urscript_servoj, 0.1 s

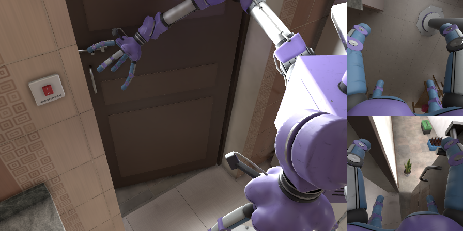R joints -40 135 81 31 29 -150, 776 -504 1146, 76 32 -57, -8 -82 -57, 195, tips 0 -110 179, 113 -1 177, 0 109 179, -109 0 179. L joints 24 146 122 -64 105 -106, 329 364 1351, 0 0 -100, 0 -100 0, 195, tips 0 110 179, 110 0 179, 0 -110 179, -110 0 179. Camera 518 588 1894, -3 -72 -69, -100 3 0
servoj([-0.6992, 2.3529, 1.4156, 0.5389, 0.5091, -2.6160]) # right
rq_move(0) # right
set_thumb([0.000, -0.110, 0.179]) # right
set_index([0.113, -0.001, 0.177]) # right
set_middle([0.000, 0.109, 0.179]) # right
set_ring([-0.109, 0.000, 0.179]) # right
servoj([0.4227, 2.5468, 2.1338, -1.1133, 1.8317, -1.8440]) # left
rq_move(0) # left
set_thumb([0.000, 0.110, 0.179]) # left
set_index([0.110, 0.000, 0.179]) # left
set_middle([0.000, -0.110, 0.179]) # left
set_ring([-0.110, 0.000, 0.179]) # left

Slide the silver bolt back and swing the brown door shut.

servoj([-0.6752, 2.3220, 1.4384, 0.4766, 0.5015, -2.5674]) # right
set_index([0.101, 0.005, 0.181]) # right
servoj([0.4226, 2.5501, 2.1342, -1.1114, 1.8306, -1.8445]) # left
